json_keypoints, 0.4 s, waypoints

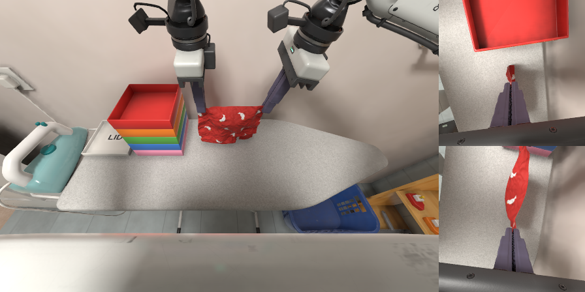R 469 -134 1067, 11 19 -98, 99 1 11, 2. L 470 51 1067, 11 -1 -99, 99 0 11, 2. Base. Head 0 55. Camera 142 0 1342, 57 0 -82, 0 -100 0
{"right": {"points": [456.3, -156.4, 1183.9, 458.3, -134.1, 1065.5, 480.1, -133.9, 1068.0]}, "left": {"points": [456.8, 53.0, 1186.4, 481.0, 51.5, 1068.3, 458.9, 51.5, 1065.9]}, "base": [0.0, 0.0, 0.000], "head": [0.001, 0.959]}

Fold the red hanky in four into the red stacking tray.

{"right": {"points": [419.1, -157.0, 1148.5, 422.2, -134.5, 1030.2, 442.1, -134.4, 1032.5]}, "left": {"points": [419.3, 53.8, 1151.1, 442.7, 52.2, 1033.0, 422.8, 52.2, 1030.7]}, "base": [-0.1, 0.1, 0.000], "head": [-0.001, 0.958]}
